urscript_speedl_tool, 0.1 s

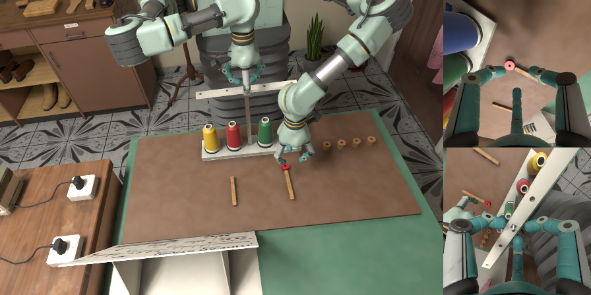R -1 594 726, -3 100 -3, -6 3 100, 32, tips 0 -29 133, 18 12 132, -18 12 132. L 128 785 603, 0 100 0, 89 0 -45, 46, tips 0 31 146, 27 -16 147, -27 -16 146. Base. Camera 878, -9 76 64, 99 12 0

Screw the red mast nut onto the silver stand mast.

speedl(in_tool([0.158, -0.012, -0.034, -0.01, -0.05, 0.46]), a=5) # right
rq_move(171) # right
set_thumb([0.000, 0.013, -0.005]) # right
set_index([0.000, 0.000, 0.000]) # right
set_middle([0.000, 0.000, 0.000]) # right
speedl(in_tool([0.007, -0.032, 0.032, 0.00, 0.00, 0.00]), a=5) # left
rq_move(172) # left
set_thumb([0.000, 0.000, 0.000]) # left
set_index([0.000, 0.000, 0.000]) # left
set_middle([0.000, 0.000, 0.000]) # left
set_base([0.000, 0.000, 0.00])
